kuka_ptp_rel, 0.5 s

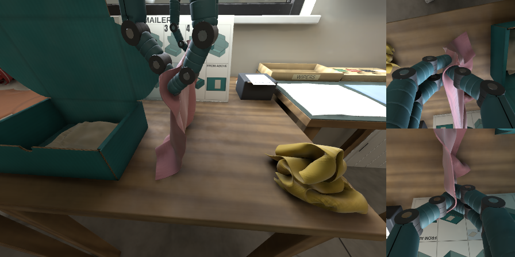R joints 101 41 -67 75 90 -95 -18, 565 -91 197, -1 0 -100, 28 96 0, 0, tips 0 -3 145, 12 3 147, -12 7 147. L joints 148 31 -116 114 -54 48 148, 344 -28 196, 0 0 -100, 48 88 0, 0, tips 0 1 145, 12 -7 147, -12 -3 147. Torso joints 447. Base. Head -12 38. Camera 190 -18 240, 77 -16 -61, -21 -98 0

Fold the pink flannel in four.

R: PTP_REL {A1 -4.32, A2 5.72, A3 -0.37, A4 6.47, A5 -0.97, A6 2.65, A7 -0.24}
L: PTP_REL {A1 -1.46, A2 -7.72, A3 0.56, A4 -4.08, A5 -0.53, A6 -2.42, A7 3.63}
